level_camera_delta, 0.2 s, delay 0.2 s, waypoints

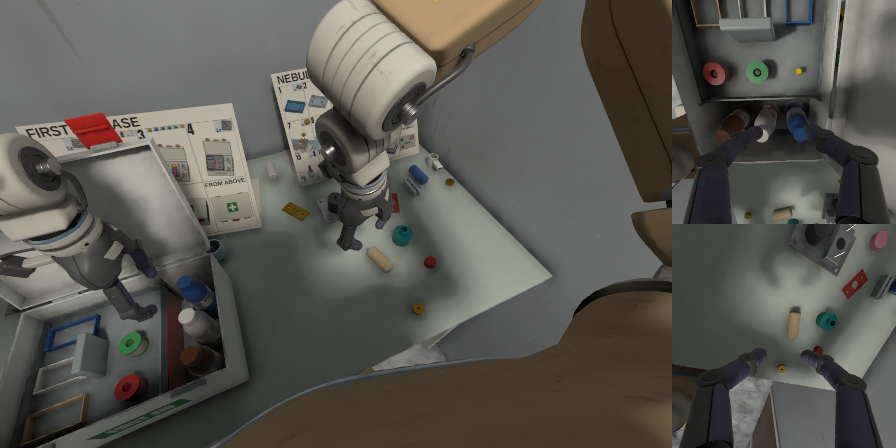R 59 386 273, 15 98 15, 73 -21 65, 39, tips 0 -28 146, 0 28 147. L -294 392 169, 0 100 0, -39 0 92, 49, tips 0 33 146, 0 -32 146. Base. Camera 565, 0 80 61, 100 0 0

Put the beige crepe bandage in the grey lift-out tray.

R500500500500500500501t500500500i500500500 L500500500500500499499t500500500i500500500 B504469500
